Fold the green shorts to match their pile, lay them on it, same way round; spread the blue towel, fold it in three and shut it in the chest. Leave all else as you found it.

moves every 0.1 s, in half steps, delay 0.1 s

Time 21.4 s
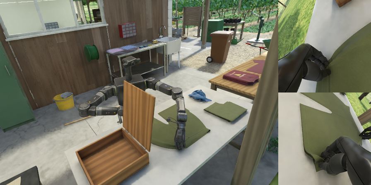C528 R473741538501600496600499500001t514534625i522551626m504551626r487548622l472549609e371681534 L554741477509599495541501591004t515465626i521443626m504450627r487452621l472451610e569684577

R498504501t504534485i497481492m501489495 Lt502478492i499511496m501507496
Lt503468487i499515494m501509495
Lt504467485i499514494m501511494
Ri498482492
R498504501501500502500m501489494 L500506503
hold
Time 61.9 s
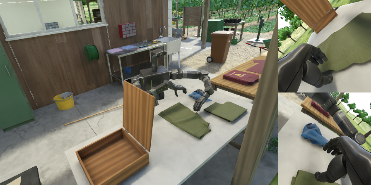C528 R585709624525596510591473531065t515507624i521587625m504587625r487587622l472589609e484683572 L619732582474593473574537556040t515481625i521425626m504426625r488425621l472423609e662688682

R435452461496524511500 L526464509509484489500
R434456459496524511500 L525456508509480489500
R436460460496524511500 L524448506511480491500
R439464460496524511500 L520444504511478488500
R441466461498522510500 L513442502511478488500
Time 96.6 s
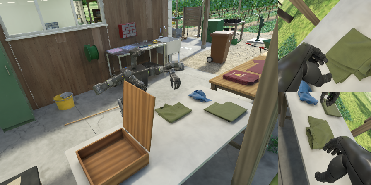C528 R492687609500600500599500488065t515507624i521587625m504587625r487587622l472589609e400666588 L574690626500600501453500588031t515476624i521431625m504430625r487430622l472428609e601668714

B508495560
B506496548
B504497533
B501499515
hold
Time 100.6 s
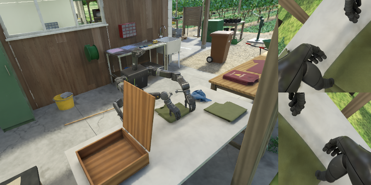C528 R561731557496600503581505441057t515511624i521583625m504584626r487584622l472586609e464682581 L598731583498600505469495595058t515490624i521417625m504417625r487417622l472414609e586686683

R498502501 L496502501
R497506503501500502500 L496506501503500500500
R497512503 L493512501
R495514504503502503500 L496514501503500500500
R495516504 L494516502503500500500
R497518505501502504500 L496516501503498500500
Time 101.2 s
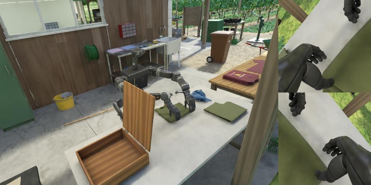C528 R560734557495600505580507441057t515511624i521583625m504584626r487584622l472586609e464684581 L597734583498600507469493595058t515490624i521417625m504417625r487417622l472414609e586687682

R497518505501500504500 L494518502504498502500
R497516503 L496516501
R497514503503500503500 L494514502503500500500
R497510503 L494510500503500500500
R497506503 L496506501
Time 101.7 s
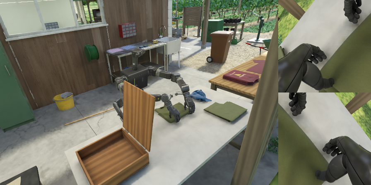C528 R560738557492599506580510441057t515511624i521583625m504584626r487584622l472586609e466686582 L596738583497600509468490594058t515490624i521417625m504417625r487417622l472414609e585689680

hold
hold
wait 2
L498498501
R497500503 L497502503
R497504503 L497504503
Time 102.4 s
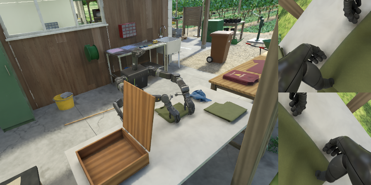C528 R560739558491599506580511441057t515511624i521583625m504584626r487584622l472586609e466686582 L596739583497599510468489594058t515490624i521417625m504417625r487417622l472414609e584689680

R497506503 L498506504
R498508501 L500506503
R498506501 L500506503
R498508504 L497506503
R497506503 L497508503
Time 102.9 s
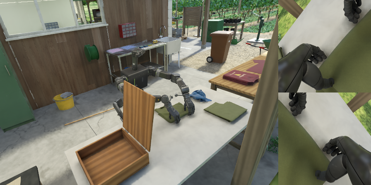C528 R559741558491599506580511441057t515511624i521583625m504584625r487584622l472586609e465687582 L596741583497599510468490594058t515490624i521417625m504417625r487417622l472414609e584690680

R497506503
Rt500499501 Li501499500
R498508501 L497508503
hold
Rt501499500m499500500 L497508503
Ri500501500 Lt499500501
hold
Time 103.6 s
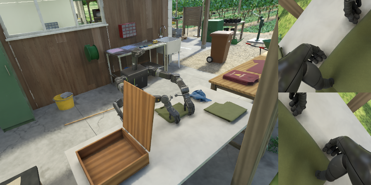C528 R560741558492600506580510441057t515511625i521583625m504583625r487584622l472586609e466687582 L596741583497600509468490594058t515489625i521417625m504417625r487417622l472414609e584690680

Lm500500501
Rt501498499
hold
Li500499501
Rt501502500i500499500m500499500r500498500l500499500 Li500501500m500502500r500502500l500501500
R495506504503502503500t500506500i500495500m500495500r500495500l500496500 L497510505503500500500t500497499i500505500m500505500r500505500l500504500
R494506505l500496500 L497508505504500502500m500505500
R492506507502500506500m500495500r500495500l500496500 L497508508507500502500i500505500m500505500r500505500l500504500
R491506505504500507500t501505500i500495500m500495500r500495500l500496500 L495508510507500502500t500495500i500505500m500505500r500506500l500504500
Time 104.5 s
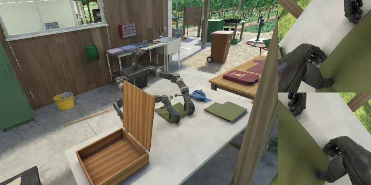C528 R559741558492599507579511440051t514513624i521581625m504579625r487579622l472582609e466687582 L596741584497599510468490594053t515488624i521418625m504422625r487421622l472418609e584690680

R491506505504500507500i500495500m500495500r500494500l500496500 L496508511507500502500t500495500i500505500m500505500l500504500
R491508505505500506500t501504500m500495500r500494500l500496500 L496508511507500502500t500495500i500505500m500505500r500506500l500504500
R492508507504500507500t500504500i500495500m500496500r500494500l500496500 L496508511510500502500t501495500i500505500m500505500r500506500l500504500
R492508507504500507500m500496500r500494500l500496500 L495508510i500505500m500505500r500506500l500504500
R492508507504500507500t500504500m500496500r500494500l500496500 L495508510510500502500t500496500i500505500m500505500r500506500l500504500
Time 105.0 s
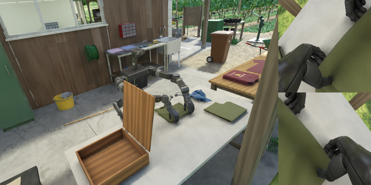C528 R558741559488599509579515440041t515518624i521577625m504571625r487570622l472575609e467687582 L596740585495599514468486594042t515483624i521422625m504429625r487430622l472425609e584690679

R491508508505500506500i500496500m500495500r500494500l500496500 L496508511t500495500i500505500m500505500r500506500l500504500
R491506508505500509500t501504500m500495500r500494500l500495500 L496508511508500503500m500506500r500506500l500505500
R491506508505500509500i500496500m500495500r500494500l500495500 L496506511507500502500t500495500i500505500m500506500r500506500l500505500
R492506507505500509500t500503500i500496500m500495500r500494499l500495500 L496506511510500502500t500495500m500506499r500506500l500506500
R492506507t500504501m500495500r500494499l500494500 L496506511t500495500i500504500m500506499r500506499l500506500
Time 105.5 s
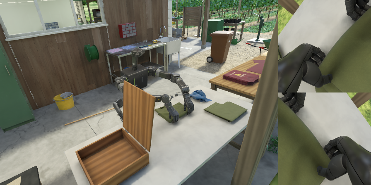C528 R557741560484598512578520441032t515522624i521574625m504565625r487561622l472568609e468686583 L595740586494598517468482593031t515478624i521427625m504437626r487440622l472432610e583689679

R490506506504500507500i500497501m500495500r500494500l500494500 L495506510508500501500t500495500i500504501m500506500r500506499l501506500
R490506506504500507500t500505500i500497501m500495500r500495500l501494500 L495506510507500502500t500494500i500504500m500505500r500506500l501506500
R490506506504500507500t500507500i500496501m500494500r501494500l501494500 L496506511507500502500t500494499i500504500m500506499r500505500l500506500
R491506505505500506500t500507500i500495500m500494500r501494500l500494500 L498508510507500502500t500493500i500505500m500507499r500505500l500506500
R491506505505500506500t500507500i500494500m500493500r500494500l500494500 L498506510507500502500t499493499m500507499r500506500l500506500
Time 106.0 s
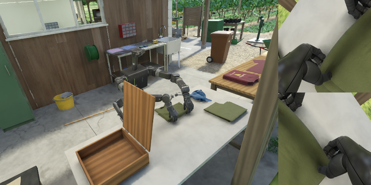C528 R556740561481597514577524441021t515527625i521568626m503559626r487553622l473559610e469686583 L594740588493597522469477592020t516473625i521433625m504442626r487448622l472442610e583689678

R491506505504500507500t500508499i500494500m501493499r500495499l500494500 L498506510507500502500t499493500i500505500m500502499l500506500
R494506505502500506500t499509499i500494500m501492499l500494500 L498506510t499498499i500505500l500506500
Rt499504499i500494500m500492499l500495500 Li500506500l500505499
Ri500494500m500493499 Li500506500
R494504502i500493500m500498499 Li500507499
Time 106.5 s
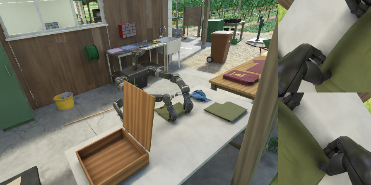C528 R555741561478596517576528442011t516530625i521560626m503551627r487548622l472549610e470686584 L594740588492597524469474592017t516473625i521439626m504443626r487452622l472451609e582688677

Ri500493499r500499500 L500506506i500507499
R494506502i500492499m500499498 Li500508499
Ri500492499 L500506506t500488498i499506498m501503499r501497499l500496500
Ri500493499 L501508507t501476493i499511495m501506497
Rt499508498i500495498m501498499 Lt503466487i498516493m501509496r500499499l500498501
